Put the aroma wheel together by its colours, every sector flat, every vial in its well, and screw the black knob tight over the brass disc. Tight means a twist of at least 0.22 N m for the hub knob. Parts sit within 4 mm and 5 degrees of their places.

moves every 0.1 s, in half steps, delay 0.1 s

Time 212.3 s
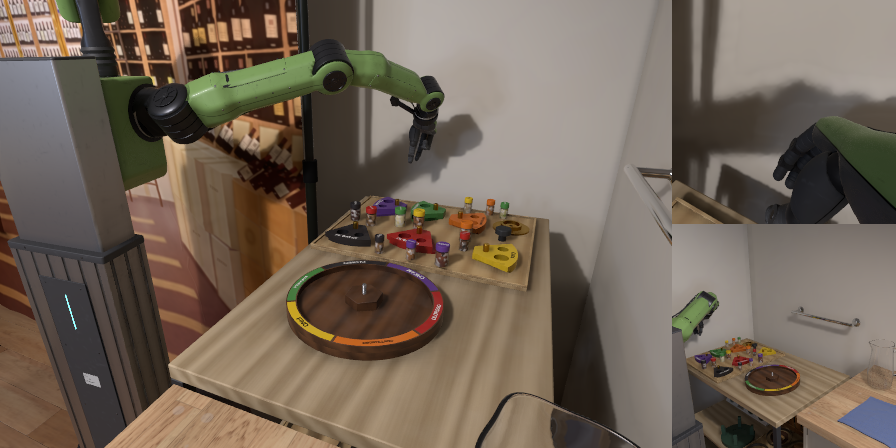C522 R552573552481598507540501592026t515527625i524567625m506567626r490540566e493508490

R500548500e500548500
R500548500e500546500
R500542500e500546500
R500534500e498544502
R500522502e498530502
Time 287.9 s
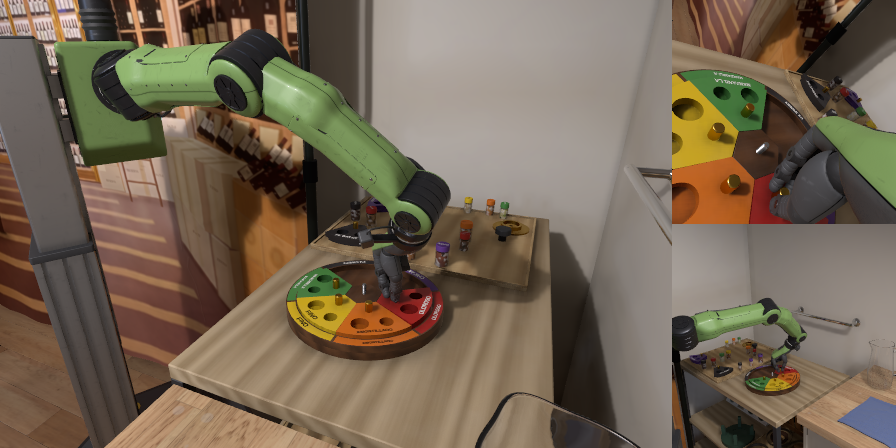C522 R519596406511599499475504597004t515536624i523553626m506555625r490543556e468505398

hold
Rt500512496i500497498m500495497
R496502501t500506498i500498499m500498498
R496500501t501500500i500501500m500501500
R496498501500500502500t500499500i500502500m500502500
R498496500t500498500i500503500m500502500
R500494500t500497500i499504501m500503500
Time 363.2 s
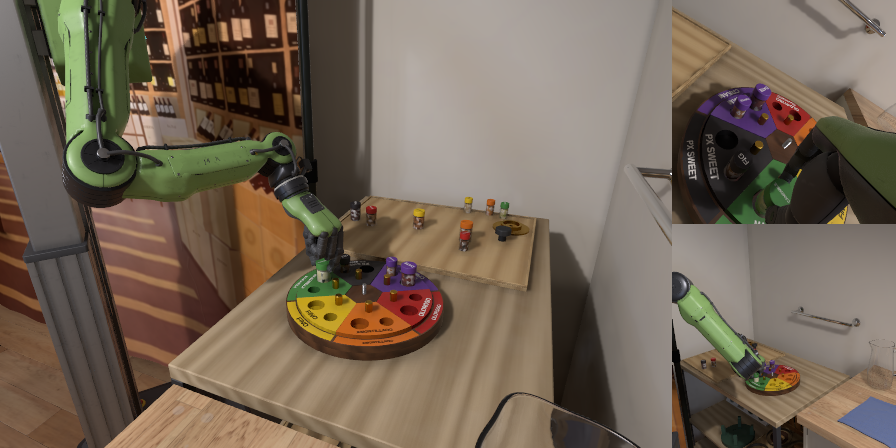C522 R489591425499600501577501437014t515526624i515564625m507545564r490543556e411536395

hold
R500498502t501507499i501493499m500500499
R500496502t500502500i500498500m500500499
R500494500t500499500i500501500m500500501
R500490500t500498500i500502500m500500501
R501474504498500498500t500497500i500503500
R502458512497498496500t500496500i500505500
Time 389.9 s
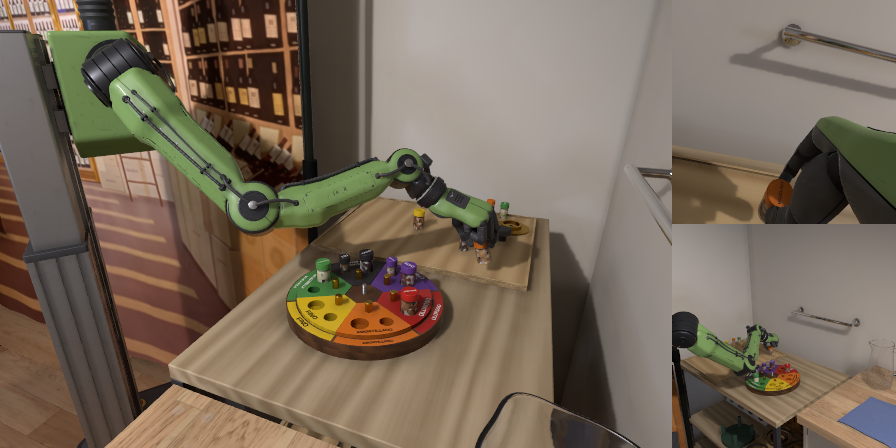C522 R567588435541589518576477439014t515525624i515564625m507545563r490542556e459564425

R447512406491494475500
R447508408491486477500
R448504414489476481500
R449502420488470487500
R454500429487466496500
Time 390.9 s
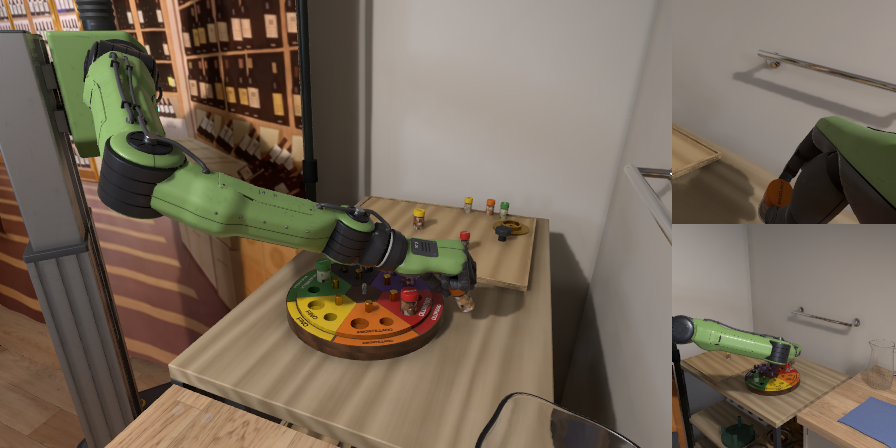C522 R545589397546585524589458481014t515525624i515564625m507545563r490542556e435533375

R479490466489468522500
R482488470489468522500
R482486474491468523500
R479484479491470523500
R477484481491470523500
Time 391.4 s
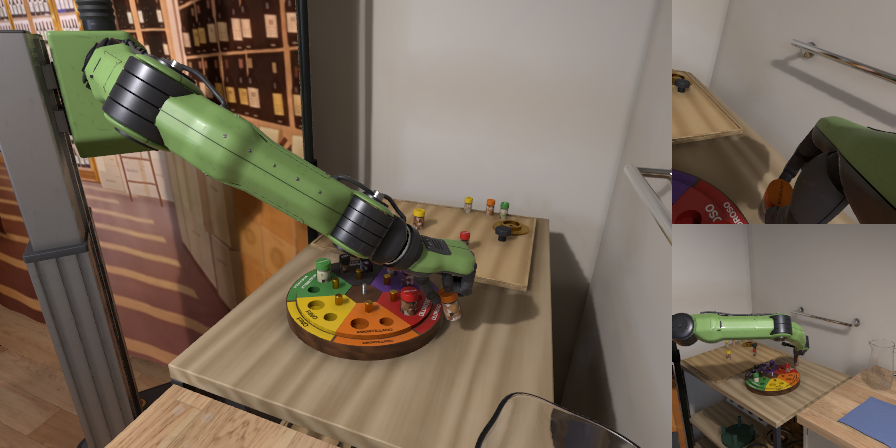C522 R539587390521594526596475511014t515525624i515564625m507545563r490542556e443512375

R476482483493468523500
R472482488495468521500
R470480490495466521500
R465480495494464517500
R464480499496464515500
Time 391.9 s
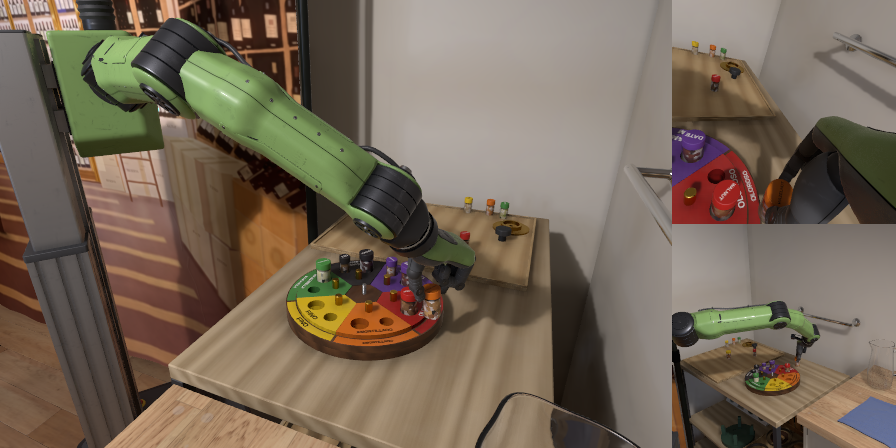C522 R531583386496597523592494539014t515525624i515564625m507545563r490542556e451503381

R462480501500464512500
R460482501501462510500
R458484504503460508500
R458486506503460506500
R457488508505460505500
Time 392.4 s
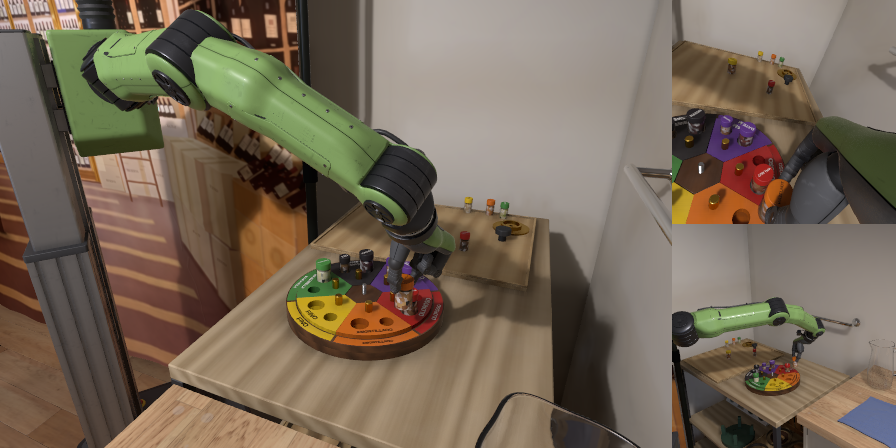C522 R521578386481596518574501568014t515525624i515564625m507545563r490542556e455500383

R455492510507462505500
R453498512508462503500
R451506511508464503500
R455524510506472501500
R463540511504480499500
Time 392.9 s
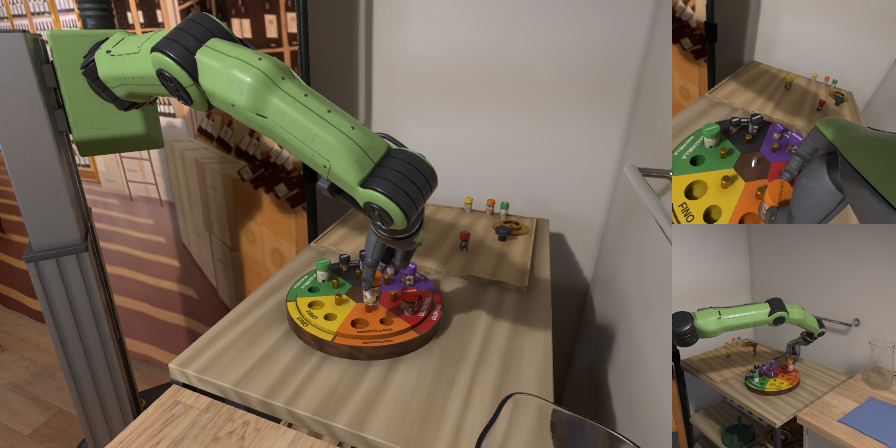C522 R509578388473595516548499588014t515525624i515564625m507545563r490542556e456501384

R477546507499490496500
R490538503495500495500
R498522500t502512498i501491498m500501499r499501499
hold
hold
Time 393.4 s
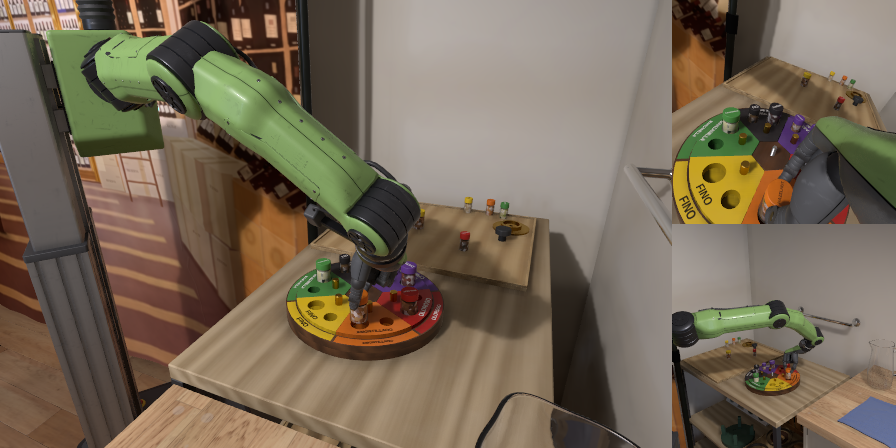C522 R505587389475596514543498590014t516526624i515565626m507545563r490543556e454503383

hold
R502498502498500500500
R502502502498502500500
R502504502498504498500t500509498
R502508502498504498500
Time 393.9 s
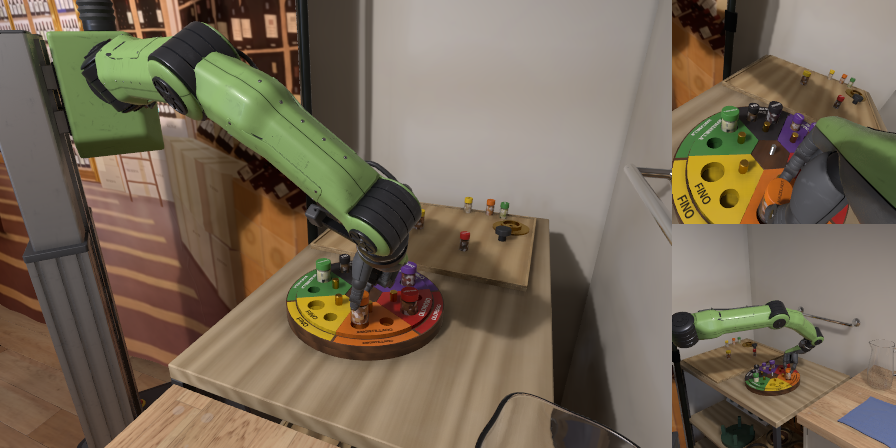C522 R505587389475596513544499590014t516527624i515565626m507546562r489543555e455504383

R502510502498504498500
R500512502498504500500
R498512500498504500500
R498510500498502498500
R500510500498502498500
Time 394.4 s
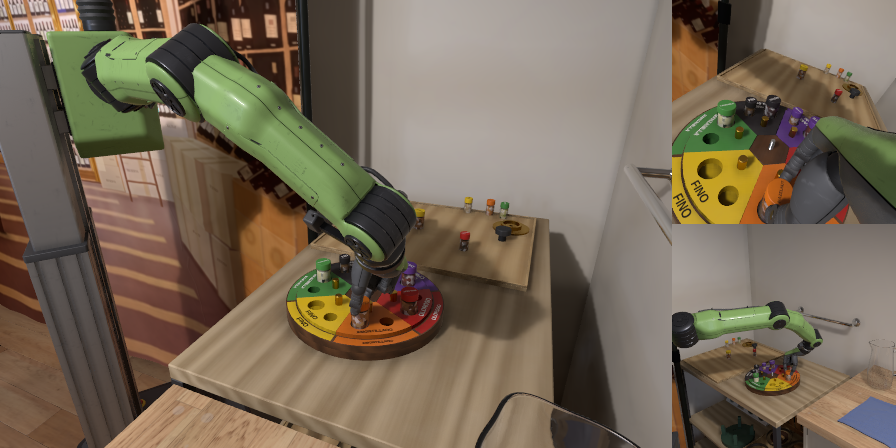C522 R505590389476596512547500588014t516526624i515565626m507546562r489543555e454504383

R500506502
hold
hold
R500500500
hold
Rt500505499i501494499
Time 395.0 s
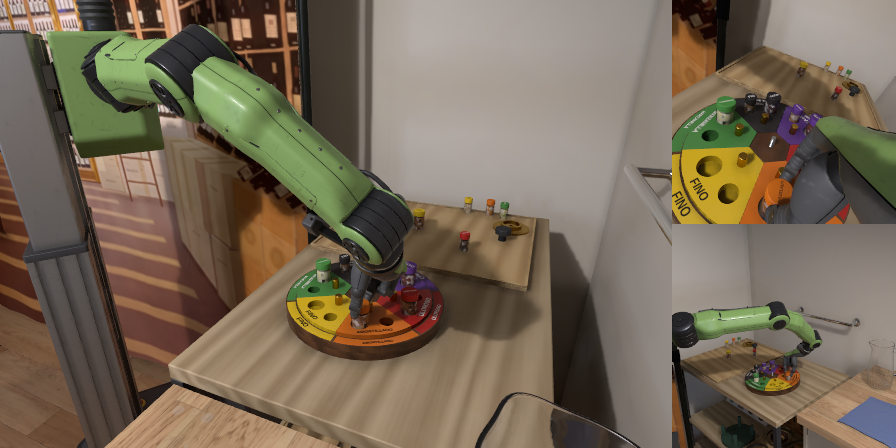C522 R505591389477597512548501588014t516526624i515565626m507546562r489543555e454504383

R500498500t500501500i500499500
R500496500t500499500i500501500
R500492500t500497500i500502500
R500484502502498502500t500496500i500503500
R502466502506496503500t500494500i500508500m500499502r500499502
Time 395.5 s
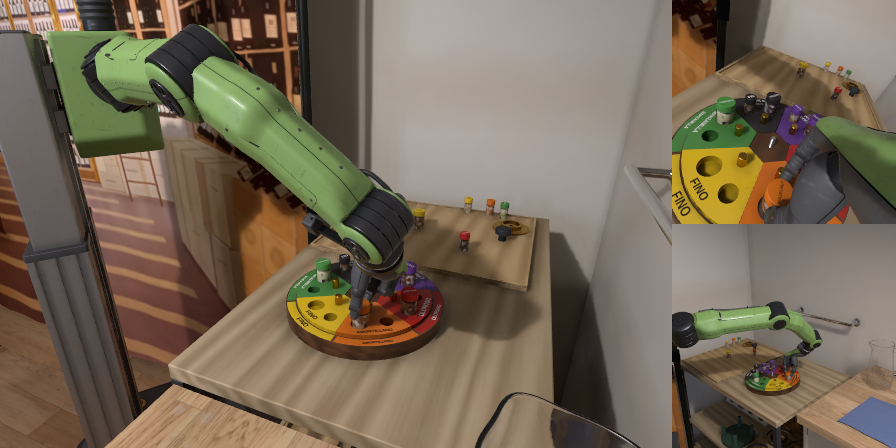C522 R505591389477597512548501588017t516524625i515567626m507546562r489543555e454504383

R511456505512496498500m500499506r501498506
R524452513516494486500i500505499r501497506
R533460522517496474500i500501499m500500506r500498506
R538472525514498468500m500500505r500499505
R538484527511500464500m500499505
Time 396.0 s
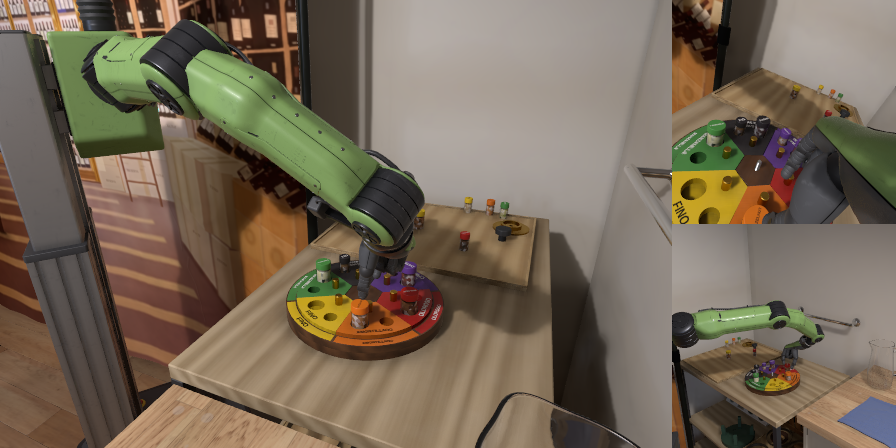C522 R510581392484597521543488589026t516519625i515575625m507544569r490540562e453503381

R538492527511502462500t499500500
R538496527511506462500
R538498527509508462500
R540500529507510463500
R541502533507512463500
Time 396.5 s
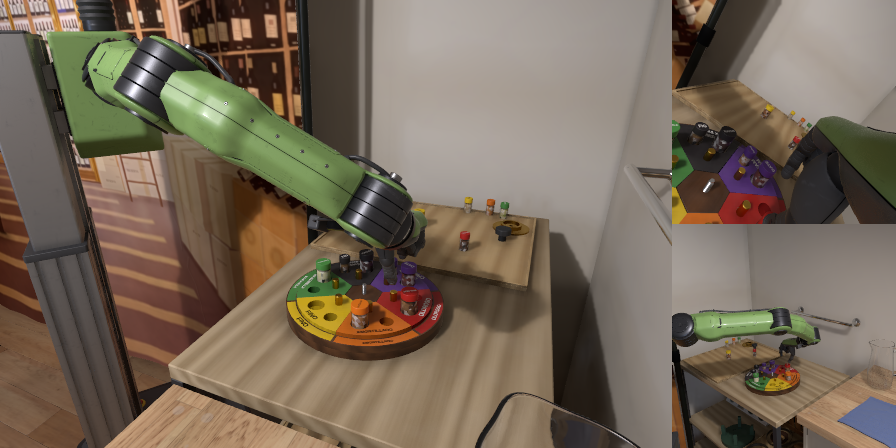C522 R521578399516594530538466586026t515518625i515575625m507543574r490540565e446508377

R541504535507514465500
R543506535507516465500r500500501
R543506535506518467500
R543506537506520467500
R545506538506524469500
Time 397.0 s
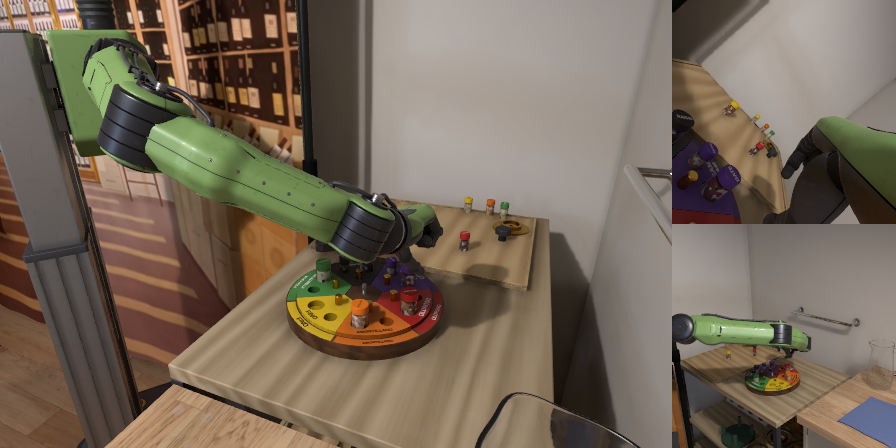C522 R533579408548582531536450579026t515518625i515575625m507543574r490540566e440520374

R546508542506526471500
R546510544505528475500
R547510546503530477500
R547510548504534481500
R547508552502536486500
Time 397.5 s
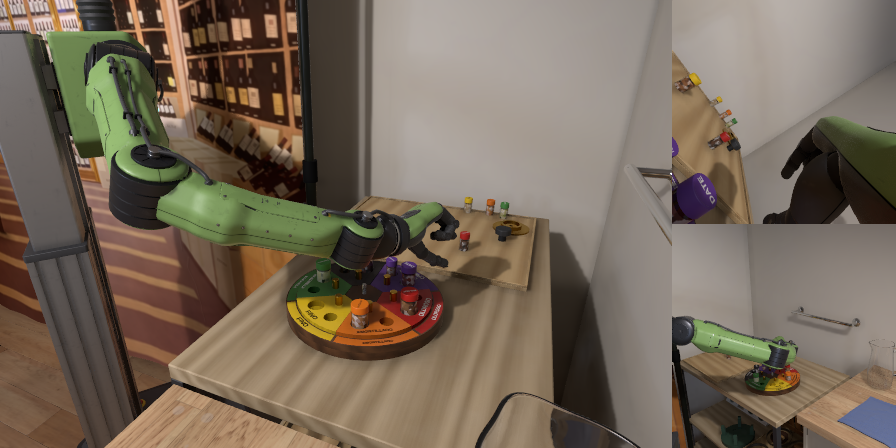C522 R546580418572567520540438567026t515518625i515575625m507543574r490540566e436540378

R548510556501538490500
R549512562499538496500
R549514566496538503500
R547512568493536511500
R544512571490532519500
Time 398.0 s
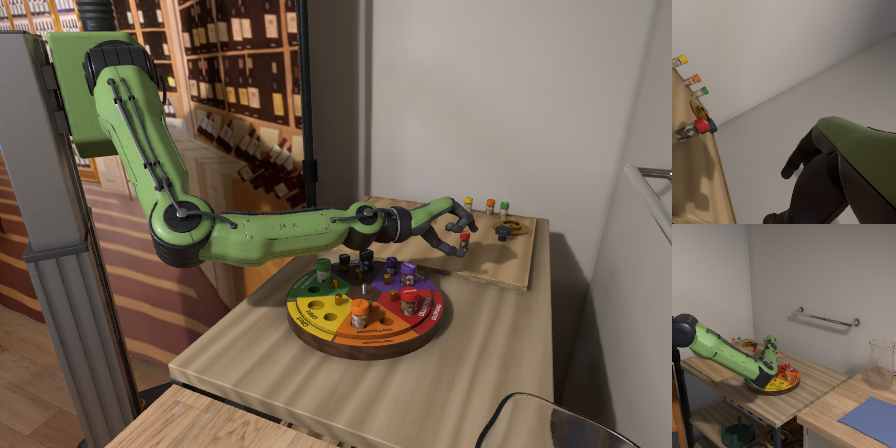C522 R558583432578562495555435552026t515518625i515575625m507543574r490540566e439563397

R540512569489526526500
R533512566486520530500
R527508563484512532500
R520508560482506535500
R514506557482502535500
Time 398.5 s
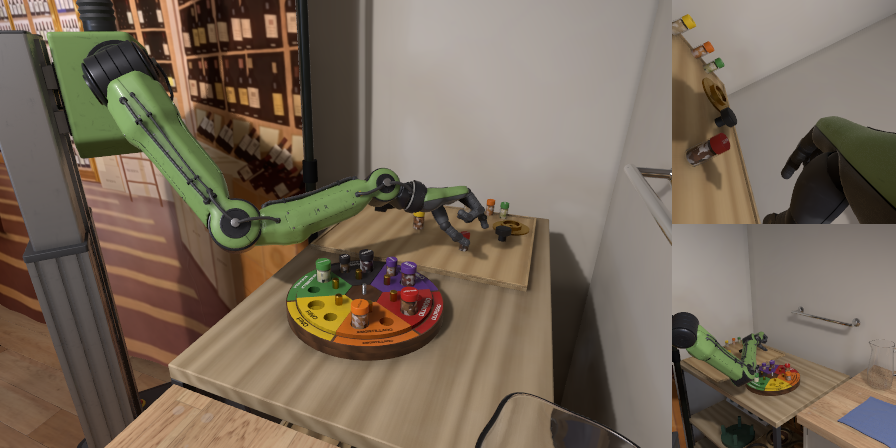C522 R567586448560575472578454544026t515518625i515575625m507543574r490540566e452571425

R509506553484498534500
R505504550484496534500
R502502546486492532500
R501500540488492528500
R500500530491492521500
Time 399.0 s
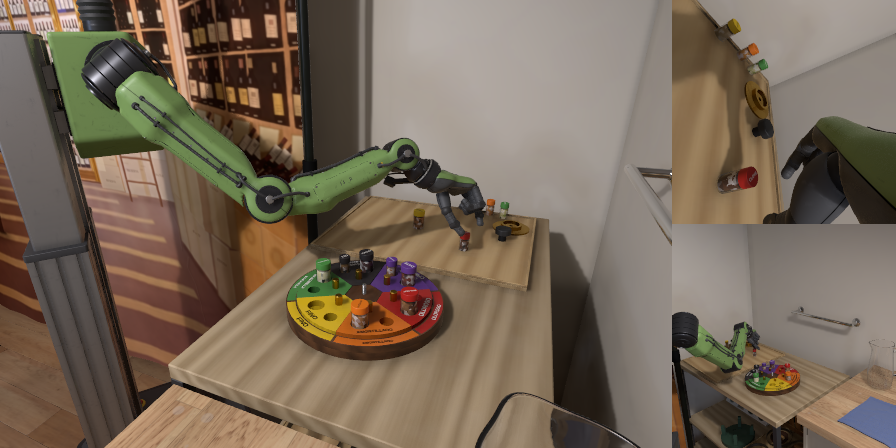C522 R569588461536585461586486550026t515518625i515575625m507543574r490540566e463564444

R499500522494494515500
R498500514495496511500
hold
hold
hold
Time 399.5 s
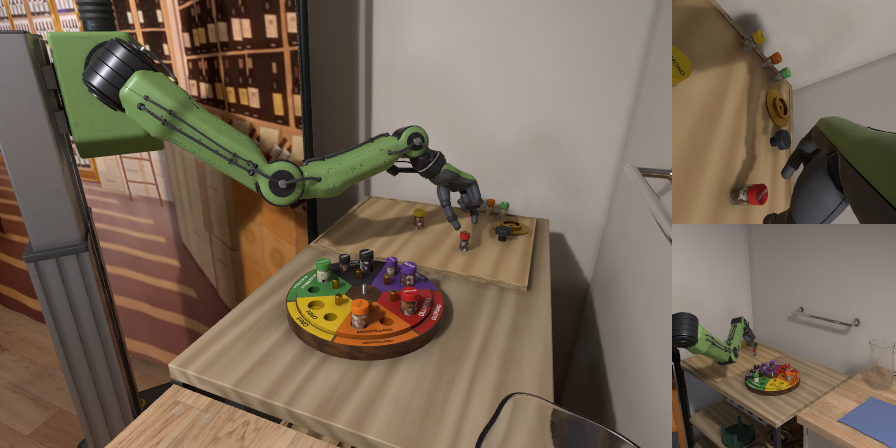C522 R568588466527586458584500554026t515518625i515575625m507543574r490540566e468559451

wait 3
R500500498
hold
R500500500
hold
R500502502
R500510500
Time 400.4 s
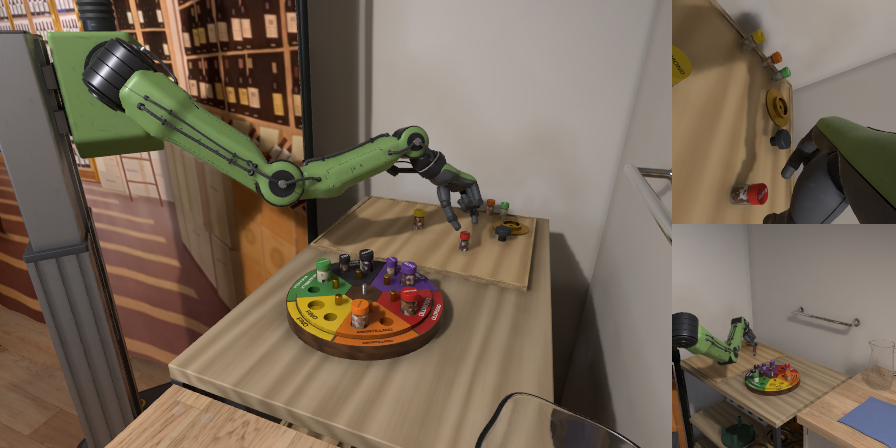C522 R568588466527586458584500554026t515518625i515575625m507543574r490540566e468559451

R500518500
R500526500500498500500
R500528502
R498526500
R500520500
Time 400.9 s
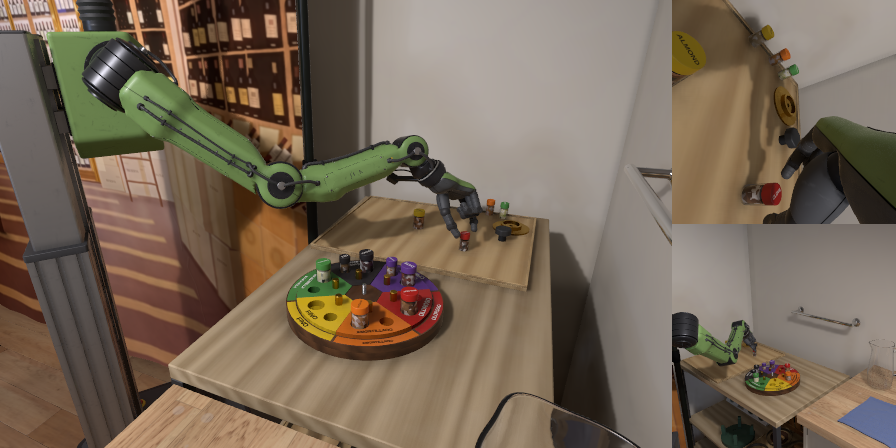C522 R568594466527586458583500555026t515518625i515575625m507543574r490540566e467560451

R500510500
hold
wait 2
Rt500504500i500497500
Rt500506500i500496500
Rt500506500i500496500
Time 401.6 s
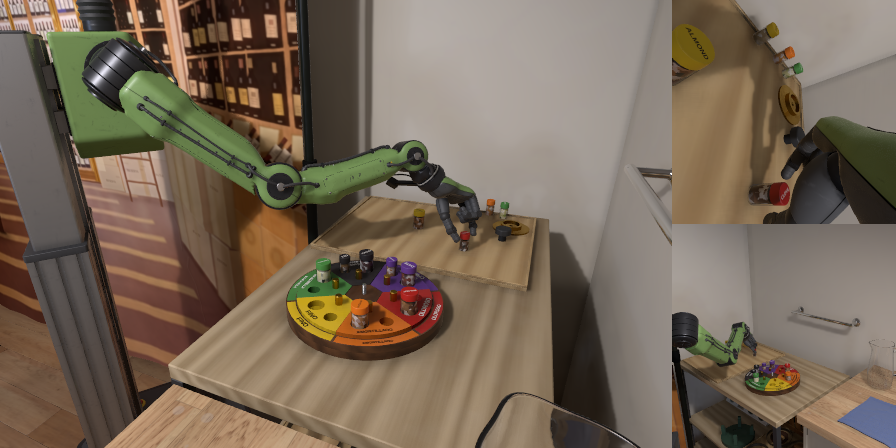C522 R568596466527587458583500555023t515521625i515573625m507543574r490540566e466561451

Rt500505500i500496500
Rt500505500i500496500
Rt500505500i500496500
Rt500505500i500496500
Rt500505500i500496500
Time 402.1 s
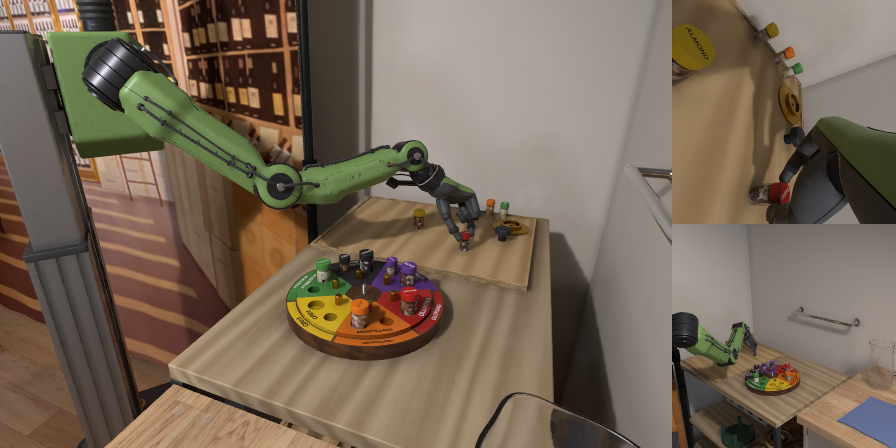C522 R568596466527587458583500555011t515529625i515567625m507543574r490540566e466561451

Rt500505500i500496500
Rt500501499i500499500
Rt501505498i501495499r500500499
Rt501509497i501491497m500500497r500500497
Rt501510497i501490497
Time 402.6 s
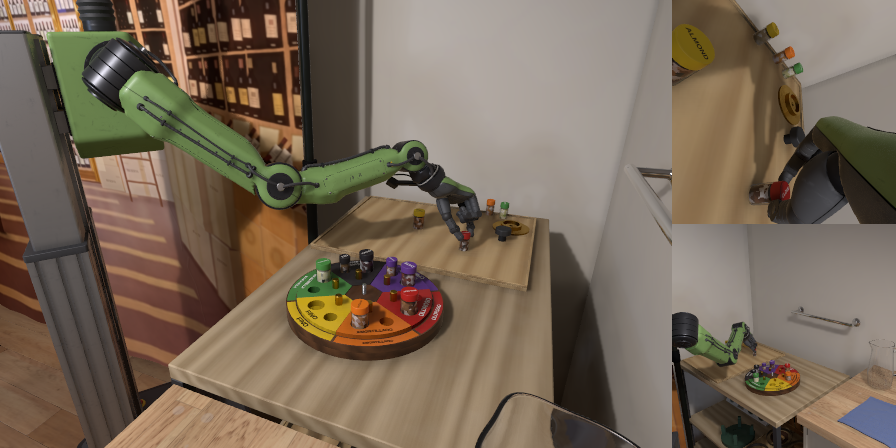C522 R568596466527587458583500555007t515532624i515565626m507543574r490540566e466561451

Rm500500497r500500497
R500498500m500500497r500500497
R497478494500502500500m500500497r500500497
R492452485500506500500m500500497r500500497
R480438458500516502500
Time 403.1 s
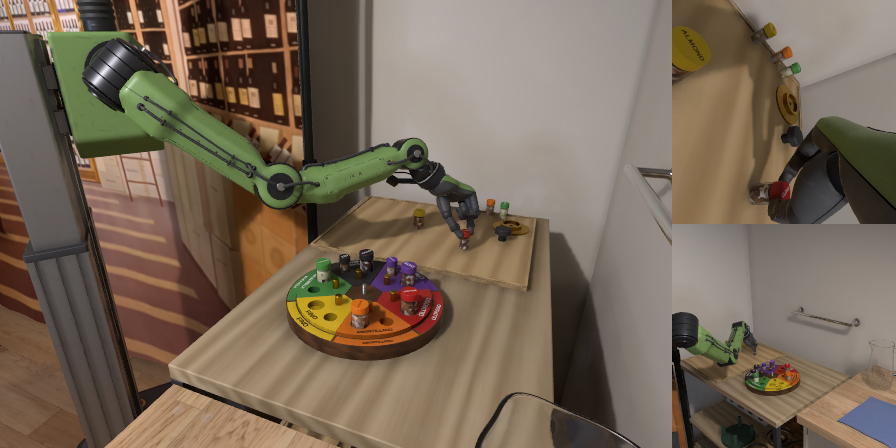C522 R568593465527586458584500554007t515532624i515564625m507544568r490540561e467561451

R465442432503526504500m500500497r500501497
R452450412502532502500
R447458406502536502500m500500497r500501498
R443466403500538502500
R443470403500540502500m500501498r500501499
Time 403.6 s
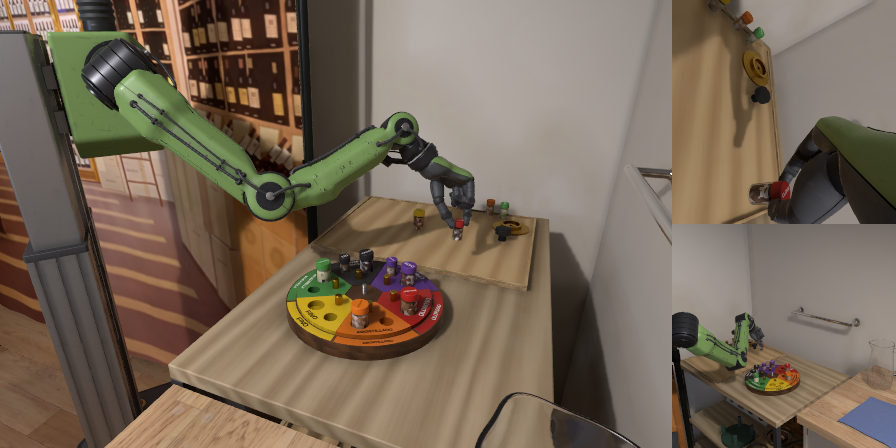C522 R557580446515588454595501532007t515532624i515564625m507544564r490541557e464563438

R439476405498540502500
R439480407498540500500
R439488409496540501500
R442492411496542499500
R440502413494540499500
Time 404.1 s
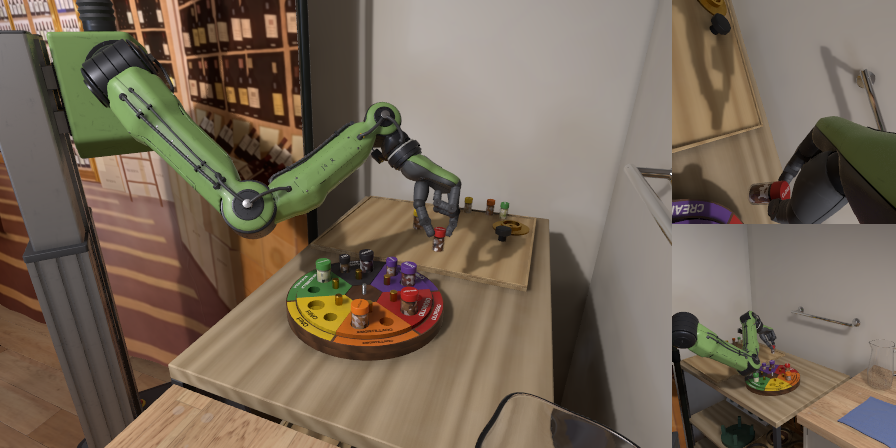C522 R541575423498587451600501497007t515532624i515564625m507545563r490542556e458562419

R443516419494538499500
R458540443496526501500
R478558469500512500500
R490558489
R498546498502500500500
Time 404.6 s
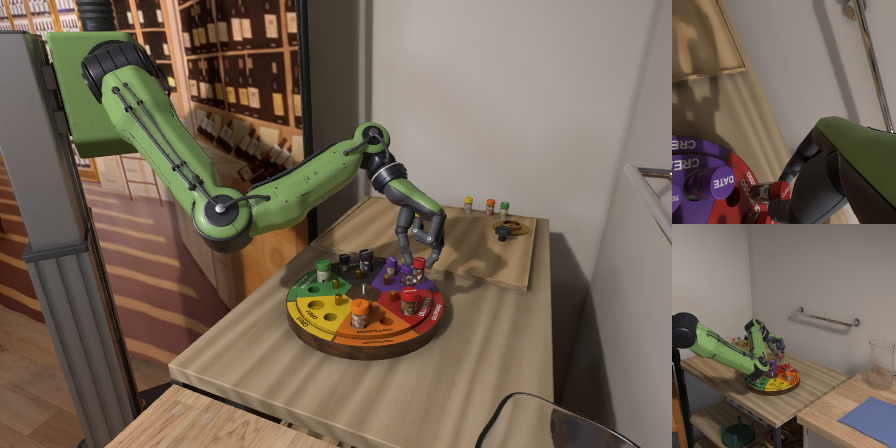C522 R531584408487586450597499474007t515532624i515564625m507545563r490542556e451561406

R500526500
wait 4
R500500502
R501498504
hold
R498498502500500500500
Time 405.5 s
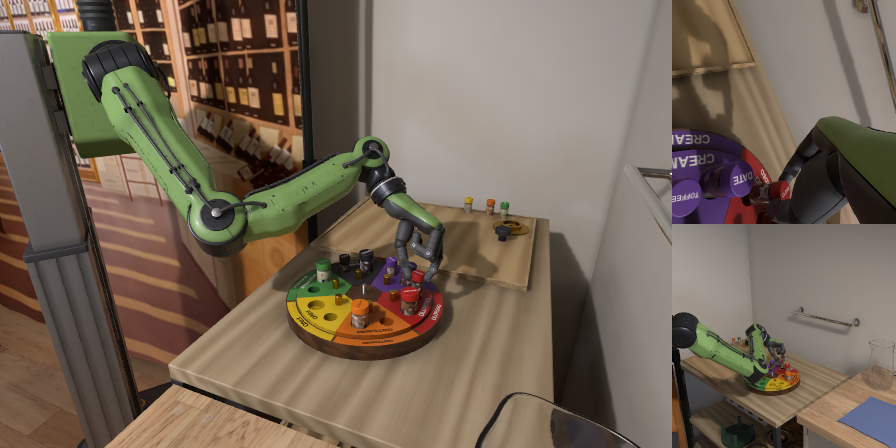C522 R531588408488586451597500475007t515532624i515564625m507545563r490542556e448563406

hold
R500500500t500509498r500501499
hold
R500504500
R498508500500498500500
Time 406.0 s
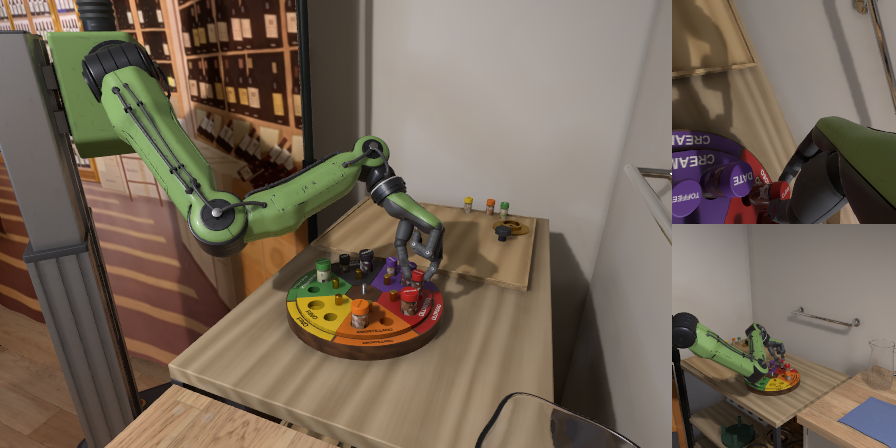C522 R531588408487586451597500475007t515532624i515564625m507545563r490543556e449563406

R496510501
R498510500500498498500
R498512500
R500512500500498500500
R500512502500498500500
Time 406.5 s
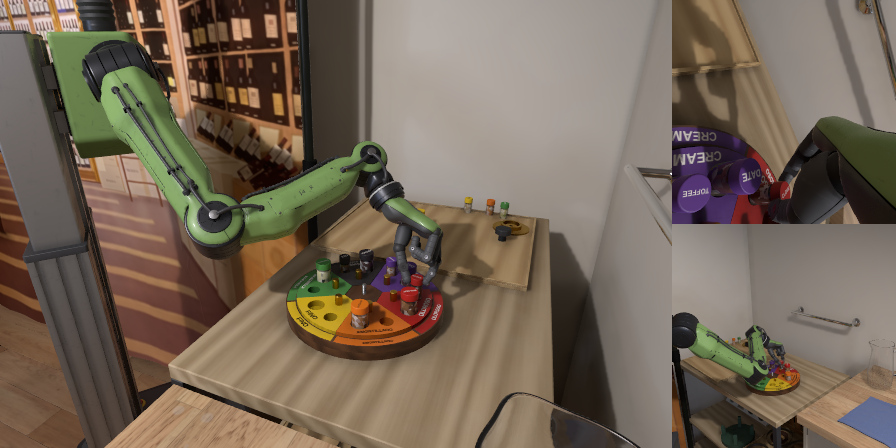C522 R530591408489586451597499476007t515532624i515564625m507545563r490543555e447564405

R500510502
R498508500
hold
hold
R500500500500500500500
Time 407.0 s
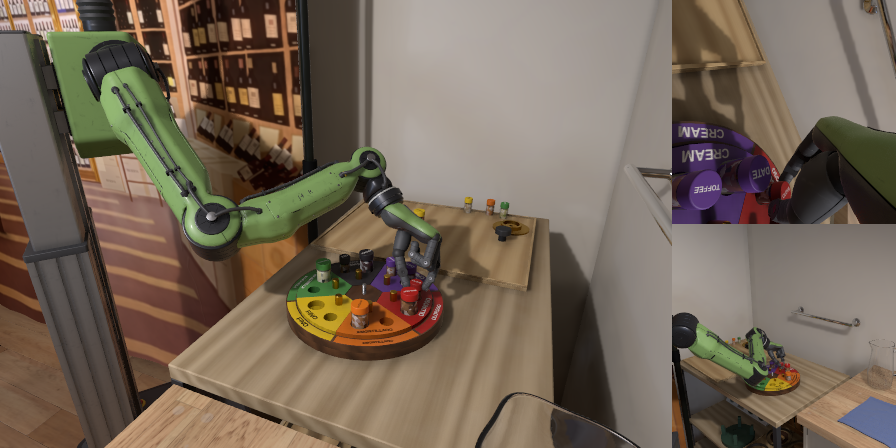C522 R530593408489587451597499477007t515532624i515564625m507545563r490543555e446565405

hold
Rt500506499i501494499
R500498500t500501500i500499500
R500496502t500499500i500501500
R502494502t500498500i500502500
R500486500t500497500i500503500
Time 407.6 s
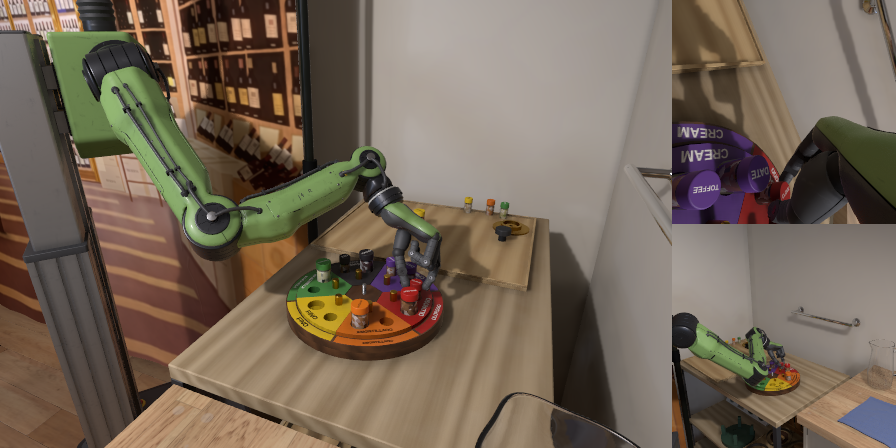C522 R530593408489586451597499477010t514531625i515566625m507545563r490543555e446564405

R500470500498500500500t500492500i500506500m500500502r500499502
R512456500496498501500t500491500m500499506r500499505
R545458502496488503500t501494500r500497506
R577470502497478506500m499500506r500498506
R595488503497472508500m499500506r500499505
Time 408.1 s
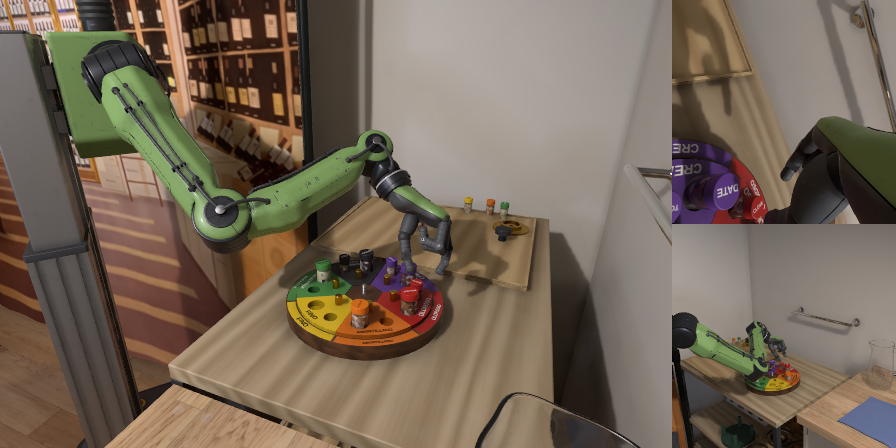C522 R536584408491585448598500482021t515522625i515572625m507544568r490541561e450562407

R600500505497468506500r500500504
R598510505494464503500
R594512506494464501500
R590514506492464499500m500500501
R584514509489464495500
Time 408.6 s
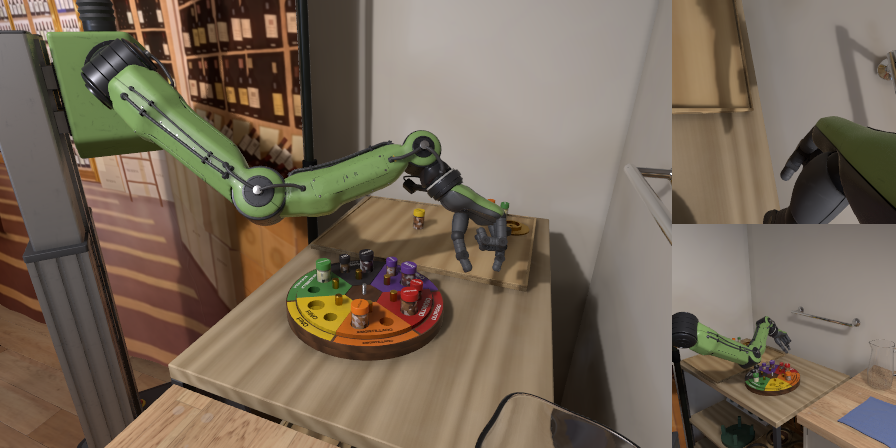C522 R561585409502583444599505510022t515521625i515573625m506543574r490540566e464556421

R576514508489466493500
R566512509489470491500
R551510507489474491500
R539508507489478491500
R529506506491484493500
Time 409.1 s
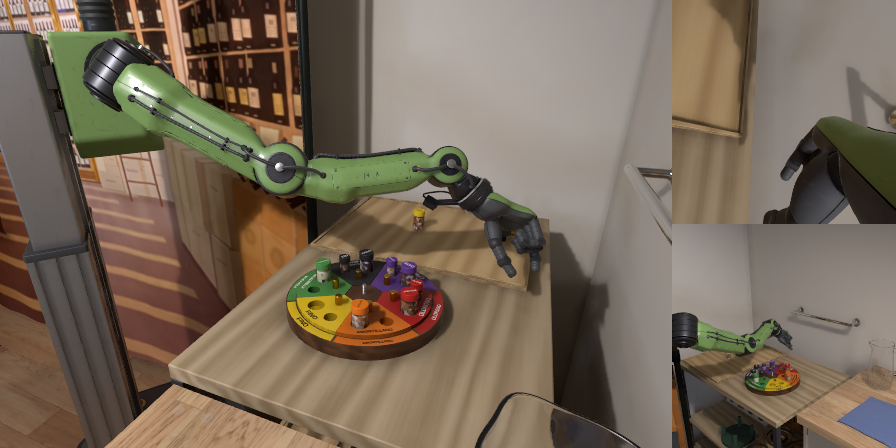C522 R578588411521576439593502536022t515521625i515573625m506543574r490540566e473548430

R519504504495490495500
R508502503
hold
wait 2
B500500502
B500500511
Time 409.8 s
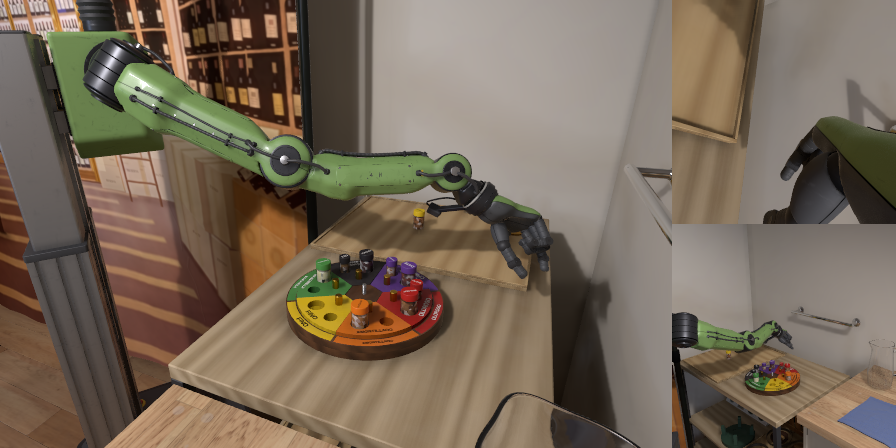C522 R582588411527574438591501541022t515521625i515573625m506543574r490540566e475545432

B500500526
R501498504 B500500542
R501498506 B500500556
R499500506 B500500566
B500500573
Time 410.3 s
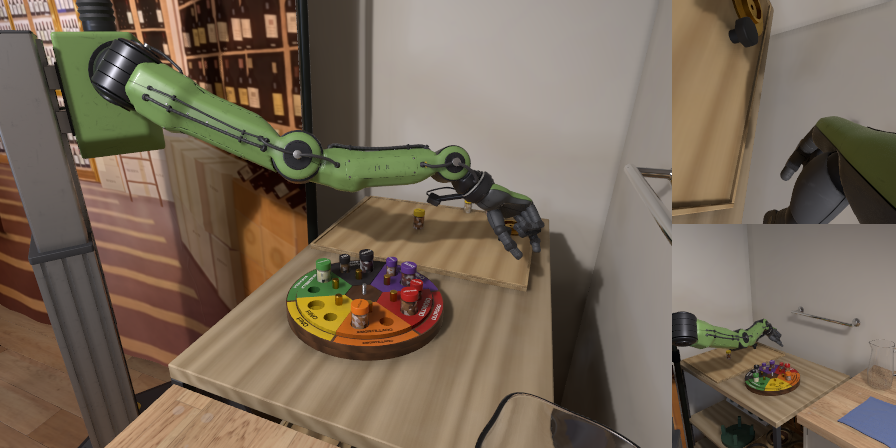C522 R588588435534574442586500551022t515521625i515573625m506543574r490540566e479545444

R498500502 B500500576
B500500576
B500500573
B500500566
B500500556
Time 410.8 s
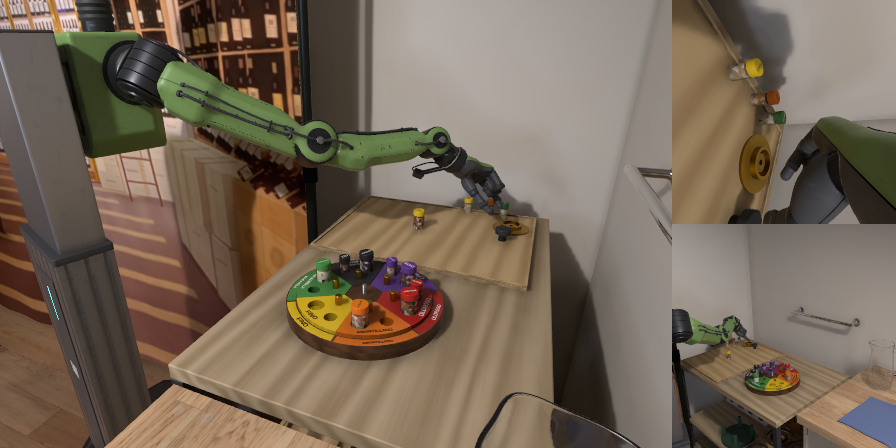C522 R591588495548574453570501572022t515521625i515573625m506543574r490540566e484545475

R500498498 B500500543
R501500496 B500500529
B500500513
R501500496
hold
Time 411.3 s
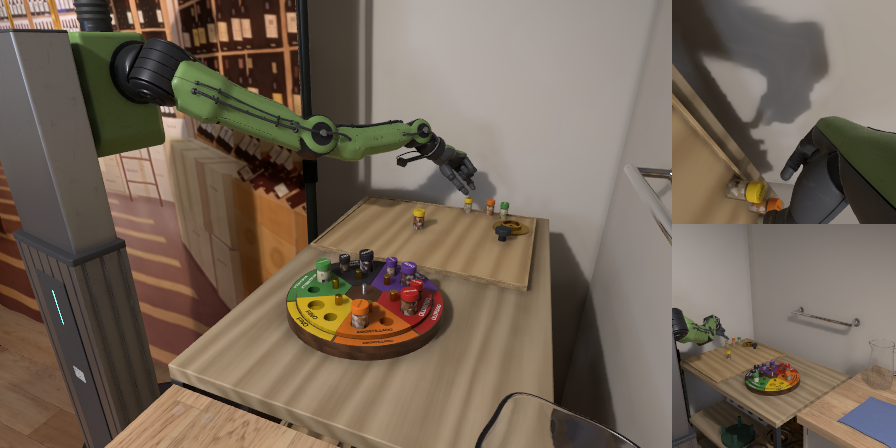C522 R587588526554574460559501580022t515521625i515573625m506543574r490540566e483545492

hold
hold
hold
R500510502
R500520502
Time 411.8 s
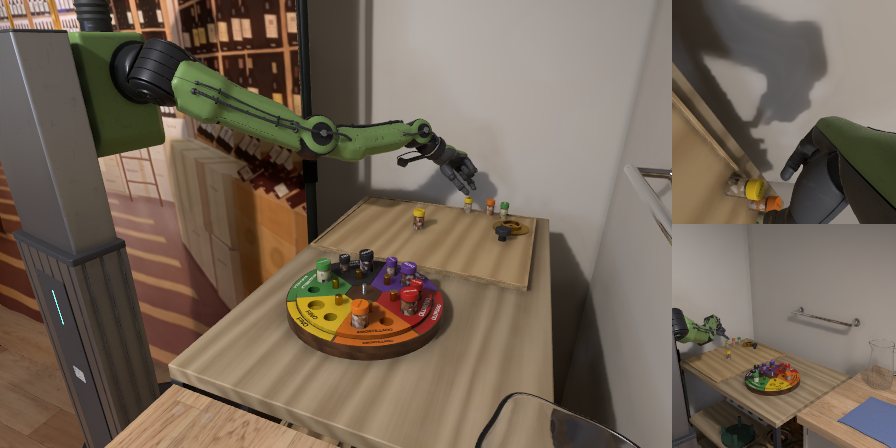C522 R587588525554574459560501580022t515521625i515573625m506543574r490540566e484545491

R500528502502498500500
R498528502
R498526502500498500500
R498520500
R500510500
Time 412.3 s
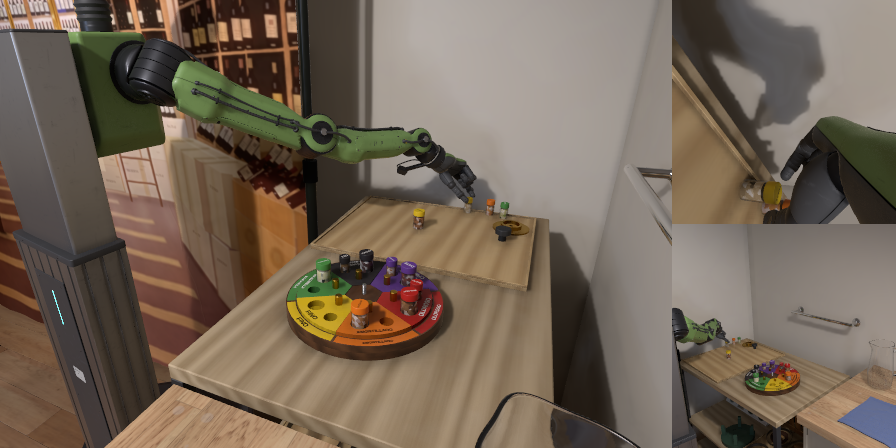C522 R587594526554574461559500581022t515521625i515573625m506543574r490540566e483544493

R500504500500500500500
hold
hold
Rt500505500i500496500
Rt500506500i500495500
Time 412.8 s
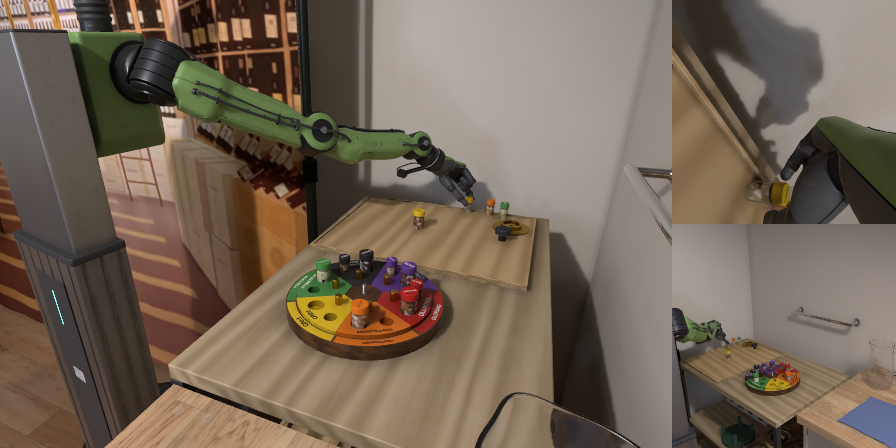C522 R587596526554574461558500581021t515522625i515572625m506543574r490540566e484543493

R500498500t500506500i500495500
Rt500506500i500495500
Rt500505500i500495500
Rt500505500i500495500
Rt499505500i500494500
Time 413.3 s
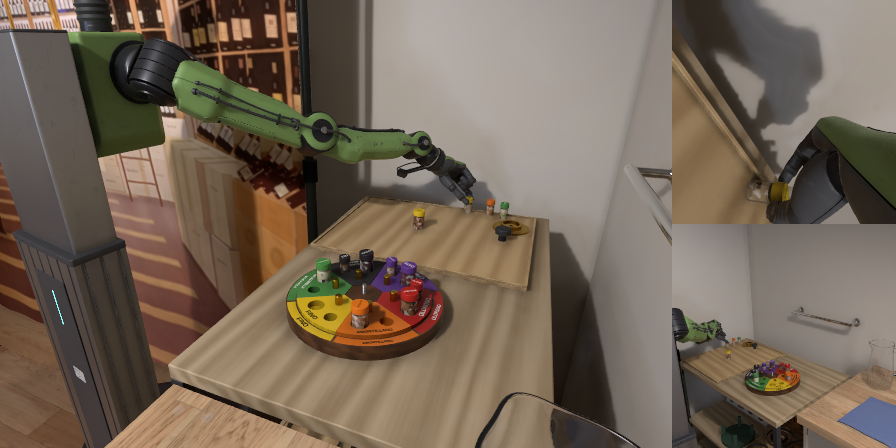C522 R587596526555574461558500581009t515530625i515565626m506543574r490540566e484543493

Rt500504499i500496499
Rt501508497i501492497m500500497r500500498
Rt502511496i502490496r500500497
Rm500500497r500500497
Rt501512497i502489497m500500497r500500497
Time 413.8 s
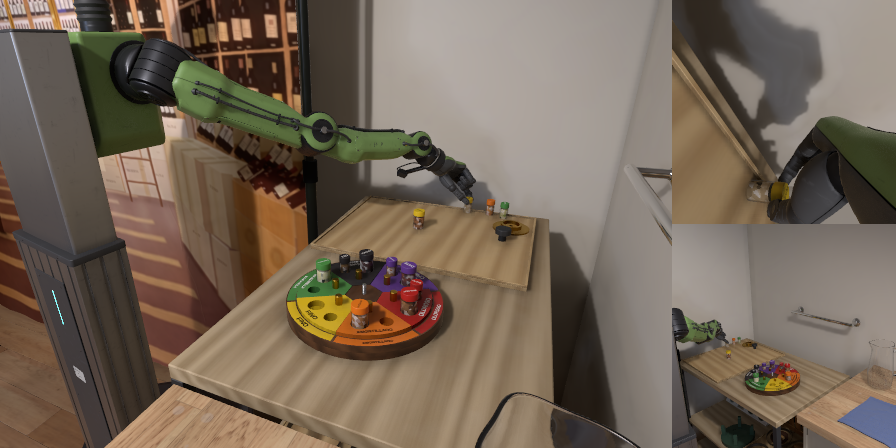C522 R587596525554574461558500581007t515532624i515564625m506543572r490540563e484543493

Rt500511497m500500497r500500497
Rm500500497r500500497
hold
Rt501511497i501489497m500500497r500501497
R500492500e500490502
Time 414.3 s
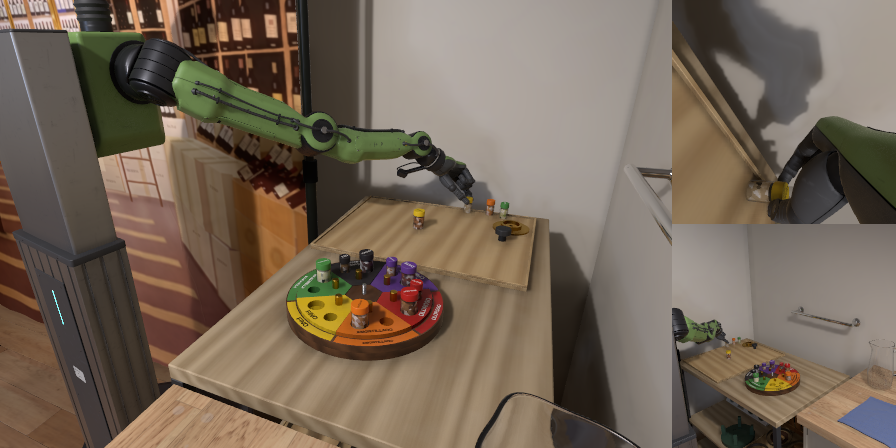C522 R587596525555574461558500581007t515532624i516564625m506544568r490540559e484543493

R500478500m500500497r500501498e500476502
R500462502e500462500
R498450500m500501498r500501499e499462496
R498444500e499462494
R498448498e499458496
